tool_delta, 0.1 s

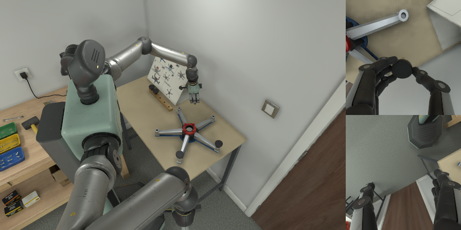R 30 838 230, 0 100 0, -13 0 99, 126, tips 0 -75 145, 23 74 147, 0 74 147, -23 74 147. L 147 1012 1065, 16 99 5, 8 -6 100, 41, tips 0 27 144, 23 -21 145, 0 -32 147, -23 -22 145. Base. Camera 1165, 0 74 67, 100 1 0

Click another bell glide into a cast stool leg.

R500500500 L451478507503502498485t500472488i500513496m500526493r500513496 B500500500
